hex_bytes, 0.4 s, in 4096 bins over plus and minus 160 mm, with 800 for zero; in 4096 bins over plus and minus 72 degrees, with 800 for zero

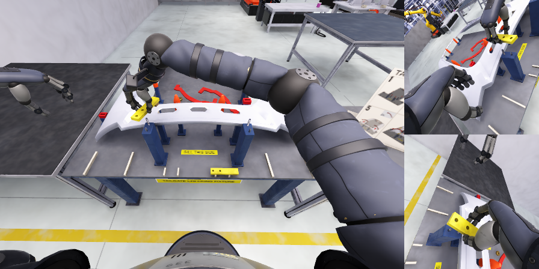R -205 333 397, -1 100 3, -95 -2 32, 25, tips 15 26 125, 24 66 126, 6 66 126, -10 43 56, -22 42 51. L -439 285 353, 5 100 7, -57 8 -82, 52, tips 15 -13 124, 21 -80 126, 4 -81 125, -12 -81 122, -27 -83 109. Base. Head 0 50. Camera 687, 0 77 64, 100 0 0

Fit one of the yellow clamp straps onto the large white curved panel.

7338D58BB7F67F8645E4A800800800800800800800800800800800800800800800800800800800800800747800800800800800800800800800800800800800800800800800800800800
